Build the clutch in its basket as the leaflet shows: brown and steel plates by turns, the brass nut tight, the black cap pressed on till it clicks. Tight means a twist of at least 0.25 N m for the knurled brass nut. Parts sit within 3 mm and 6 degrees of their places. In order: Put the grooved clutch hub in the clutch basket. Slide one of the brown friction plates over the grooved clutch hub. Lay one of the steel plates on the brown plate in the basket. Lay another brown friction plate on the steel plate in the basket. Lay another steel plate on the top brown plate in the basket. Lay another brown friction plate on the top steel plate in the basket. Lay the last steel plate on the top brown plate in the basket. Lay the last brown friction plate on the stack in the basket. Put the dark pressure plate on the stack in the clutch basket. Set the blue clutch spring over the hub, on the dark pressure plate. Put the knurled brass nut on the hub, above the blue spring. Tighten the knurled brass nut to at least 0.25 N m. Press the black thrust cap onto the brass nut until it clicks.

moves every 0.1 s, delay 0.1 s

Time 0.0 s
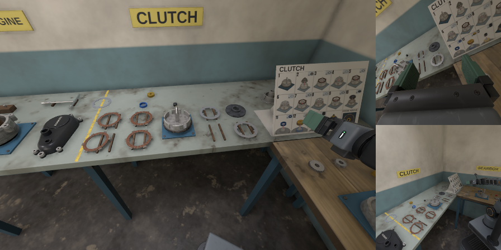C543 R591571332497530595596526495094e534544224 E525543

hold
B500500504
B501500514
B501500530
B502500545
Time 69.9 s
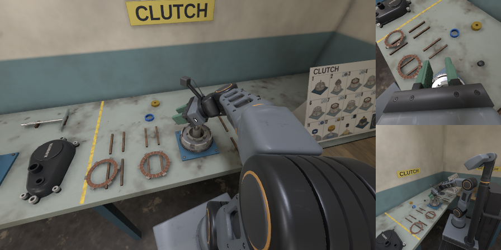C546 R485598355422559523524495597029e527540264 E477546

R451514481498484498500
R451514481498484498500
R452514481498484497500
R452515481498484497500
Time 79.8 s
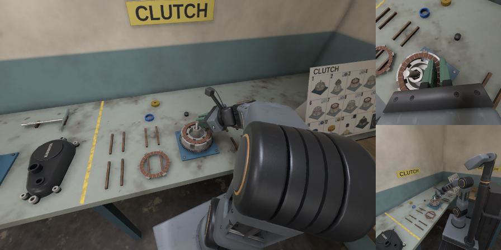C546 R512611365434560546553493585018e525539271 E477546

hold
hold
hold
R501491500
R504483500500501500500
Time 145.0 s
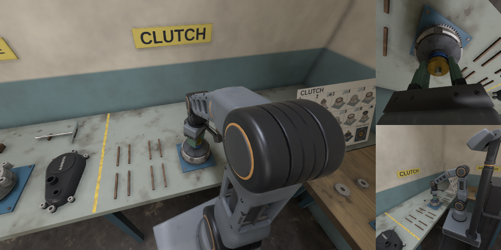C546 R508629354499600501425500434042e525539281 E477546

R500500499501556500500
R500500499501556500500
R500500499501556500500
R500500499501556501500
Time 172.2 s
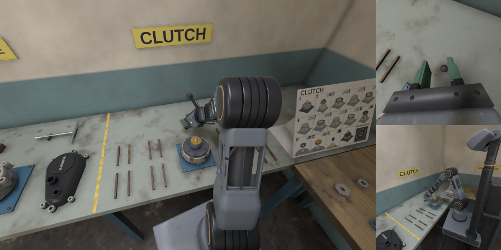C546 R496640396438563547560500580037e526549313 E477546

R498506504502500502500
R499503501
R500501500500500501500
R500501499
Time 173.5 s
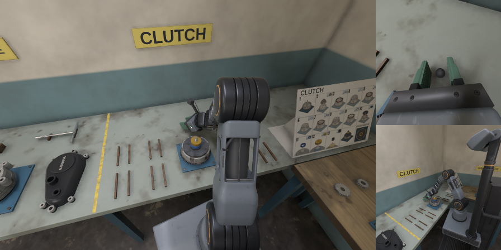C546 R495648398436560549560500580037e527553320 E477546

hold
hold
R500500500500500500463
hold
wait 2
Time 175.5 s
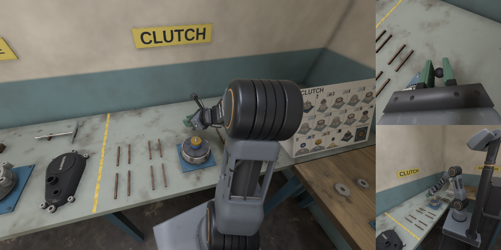C546 R499627381432559543553499585020e528542296 E477546

R509472459499492500500
R510475457499492500500
R509481460500493500500
R507487465500494500500
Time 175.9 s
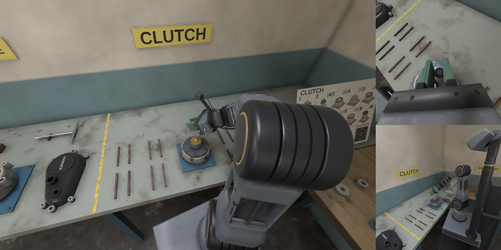C546 R503617363428560535543499590020e526539277 E477546

R505495474499495500500
R504501483499496500500
R502505492
R501505497
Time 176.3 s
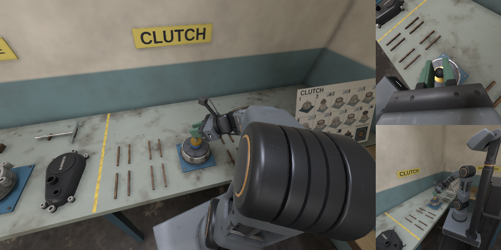C546 R505616355426560531538499592020e525539271 E477546

R500504499
R500502500
R500501500
hold
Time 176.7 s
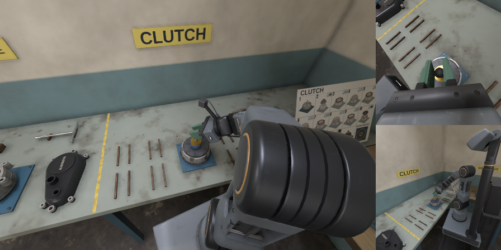C546 R505617355426560531538499592020e525539272 E477546

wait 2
R500501501
R500503501
R500504501
R500505500
R500505500
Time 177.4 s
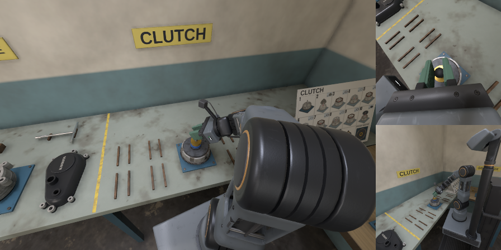C546 R505619355426560531538499592020e526539273 E477546

R500505500
R500505500
R500504500
R500502500
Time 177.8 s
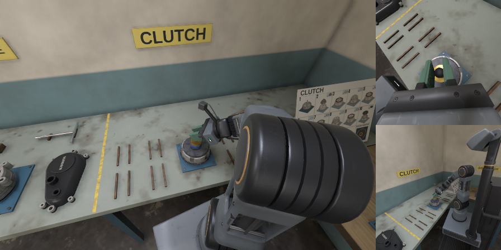C546 R505621355426560531538499592020e526539275 E477546

R500501500
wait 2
R500502500
R499504500
R499505500
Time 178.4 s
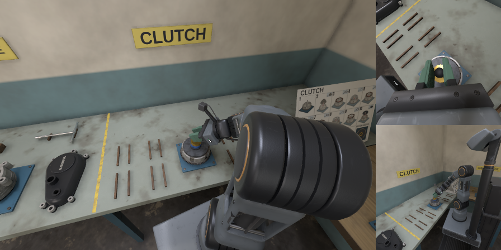C546 R505621355426560531538499592020e526539275 E477546

R499507500500499500500
R499508500
R498509501
R498509501
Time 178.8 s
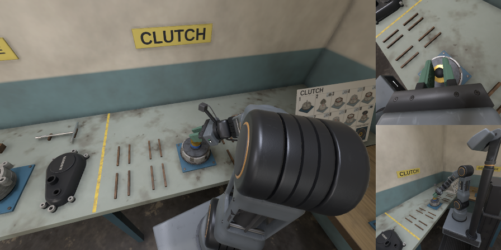C546 R505622356425559531538499593020e526539276 E477546

hold
hold
R499506501
R499504500
R500502500
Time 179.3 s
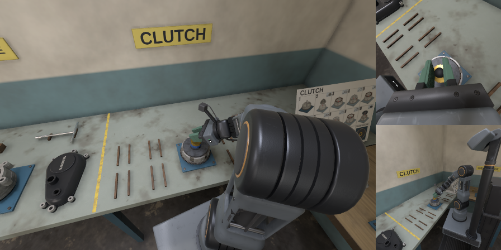C546 R505622356425559531537499593020e526539276 E477546

R500500500
R500499500
hold
hold
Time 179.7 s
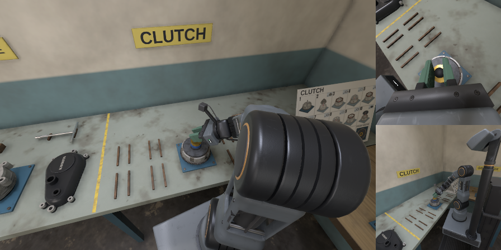C546 R505622355426560531537499593020e526539275 E477546

hold
R500500500500500500512
hold
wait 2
R500498500500500500534
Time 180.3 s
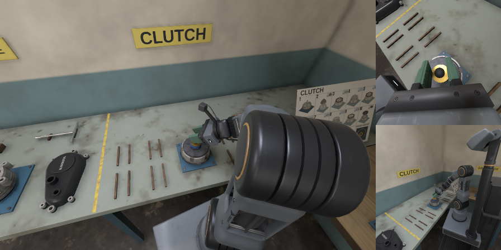C546 R505622355426560531537499593032e526539275 E477546

R500489500
R500477500
R500464500
R500455501
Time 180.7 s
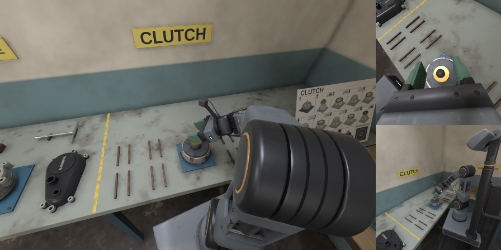C546 R505612355426560531537499593066e525540269 E477546

R500453501500501500500
R500456501
R500464500
R500474500
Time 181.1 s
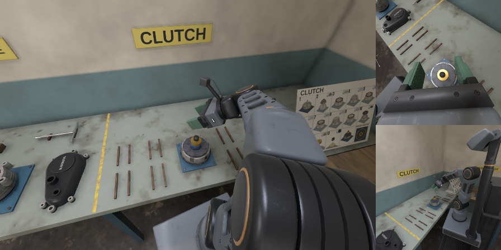C546 R505594355426560531538499592066e523541260 E477546

R500486500
hold
hold
hold
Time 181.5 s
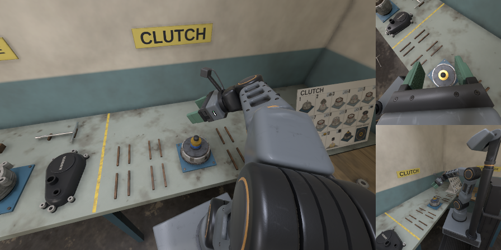C546 R505590355426560531538499592066e522541259 E477546

hold
hold
hold
hold
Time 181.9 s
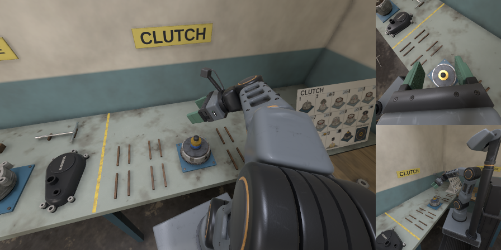C546 R505590355426560531538499592066e522541259 E477546

hold
hold
hold
hold
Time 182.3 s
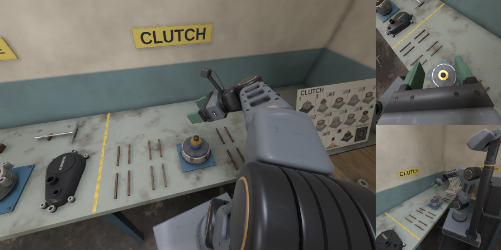C546 R505590355426560531538499592066e522541259 E477546

done
